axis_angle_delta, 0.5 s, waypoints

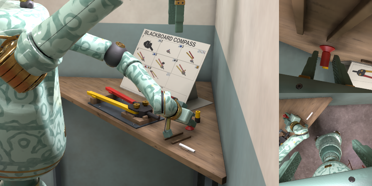R 472 -86 444, 0 0 -100, -10 -100 0, 110. L 603 165 28, 62 51 -60, -63 78 1, 31. Base. Camera 169 -1223 662, 17 93 -34, 98 -17 0

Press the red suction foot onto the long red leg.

right position: 0.0 0.0 0.0
left position: -0.1 0.0 -0.1; gripper: 0.8
base: 0.0 0.0 0.0
